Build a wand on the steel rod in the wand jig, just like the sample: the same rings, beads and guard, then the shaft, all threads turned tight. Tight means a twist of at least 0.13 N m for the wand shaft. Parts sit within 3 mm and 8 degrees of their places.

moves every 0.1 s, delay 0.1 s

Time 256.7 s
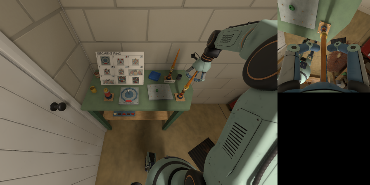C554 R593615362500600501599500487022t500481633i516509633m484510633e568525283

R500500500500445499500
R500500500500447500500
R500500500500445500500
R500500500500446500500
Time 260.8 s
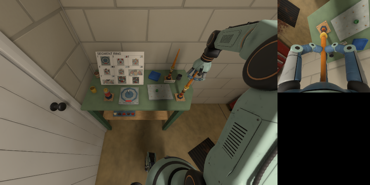C554 R593615362500600500458500591008t500488632i510505632m489508633e568525283

R500500500500549500500
R500500500500541501500
R500500500500532501500
R500500500499528500500t500516488i478489480m520485480
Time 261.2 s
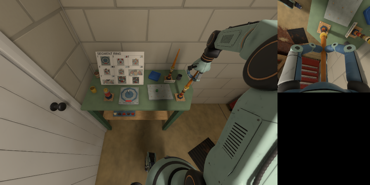C554 R593615362500600501523499597008t500488632i510505632m489508633e568525283

R500500500499527500500t500513491i482491485m516488485
R500500500500527500500
R500500500500527500500
R500500500500527500500
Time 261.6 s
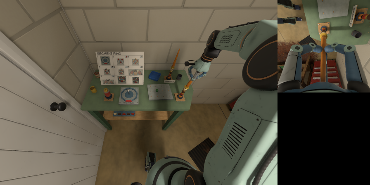C554 R593615362500600500560500580008t500488632i511505632m489508633e568525283

R500500500500528500500
R500500500500528500500
R500500500500527500500
R500500500500527501500
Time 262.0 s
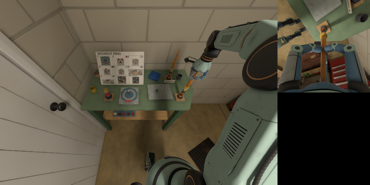C554 R593615362500600500588500548009t500488632i511504632m490508633e567525283

R500500500500527501500t500514489i479492482m517485482
R500500500500527500500t500516487i477491480m518484480
R500500500500527500500t500518486i475490477m520482477
R500500500500528500500
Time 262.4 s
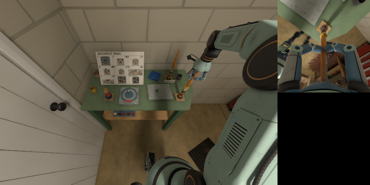C554 R593615362500600501600500504009t500488632i511504632m490509633e568525283

R500500500499526500500
R500500500499519500500i475491477
R500500500500513500500
R500500499500510500500
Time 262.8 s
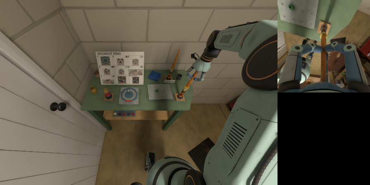C554 R593615362500600500597500476009t500488633i512503632m491509633e568526284

R500500499500510500500i474492477m519480478
R500500500500509500500
R500500500500509501500
R500500500500510501500i473493476m518479477
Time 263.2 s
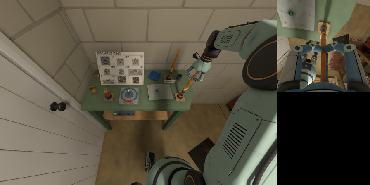C554 R593615362500600500593500463009t500488633i512503632m491509633e567525283

R500500500500496499500
R500500500500492499500
hold
hold
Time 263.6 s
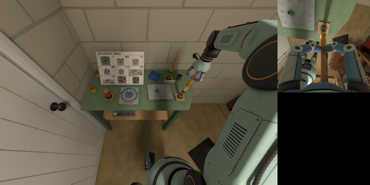C554 R594615362501600500593499464009t500488633i511503632m491509633e567525283

Ri473494476m518478476
Rt500510493i486495489m512489489
Rt500500501i499500500m501500500
Rt500498500i502501500m498501500
Rt500495500i504502500m496502500
Rt500489500i509506499m490504499
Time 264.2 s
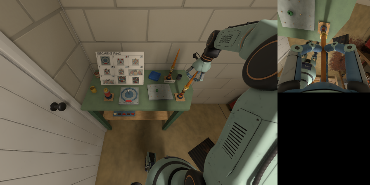C554 R594615362501600500593500464012t500486633i513504633m490510633e567525283

Rt500484500i513510499m485506499
Rt500489501i510509500m488504500
Rt500495499i505506500m493502500
Rm498500500
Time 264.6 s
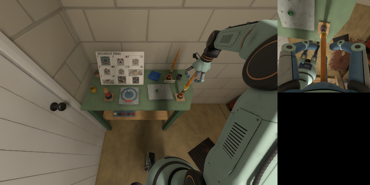C554 R594615362501600500593500464039t500471634i524513632m477515632e567525283

Ri500501500
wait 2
R500496499
R500488498
R502480490
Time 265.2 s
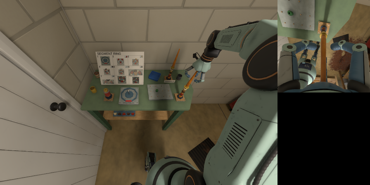C554 R593615362501600500593500464040t500472632i524514632m476515632e567525283

R504476477
R504476467501500500500
R502478462504500499500
R499481463508500498500
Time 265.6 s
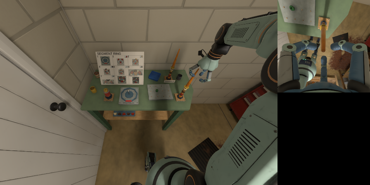C554 R595605353501600501593500464040t500472632i524514632m476515632e566518274

R494485468513500496500
R489486471516500495500
R485487474516500495500
R482488475517500495500
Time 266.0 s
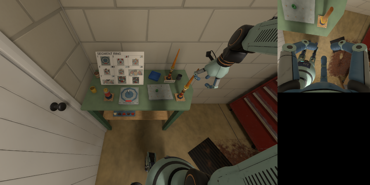C554 R592598339506598520593501464040t500472632i524514632m476515632e558508251

R481488475517500495500
R483489477515500496500
R486491482510500497500
R491495490505500499500
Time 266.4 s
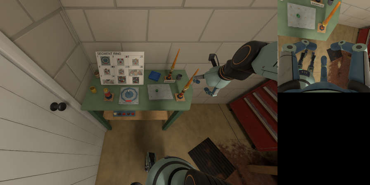C554 R584592329514589544594503465040t500472632i524514632m476515632e549504226

hold
R500500500
hold
hold
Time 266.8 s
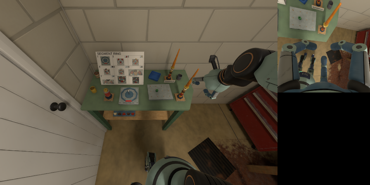C554 R582591327515587548594503465040t500472632i524514632m476515632e547505220

hold
hold
hold
hold
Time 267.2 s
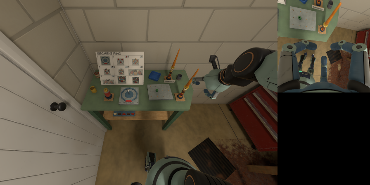C554 R582591327515587547594503465040t500472632i524514632m476515632e547505220

hold
hold
hold
hold
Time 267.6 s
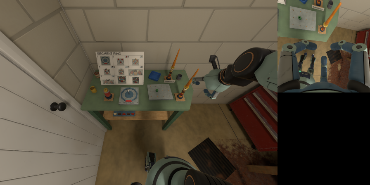C554 R582591327515587547594503465040t500472632i524514632m476515632e547505220

done
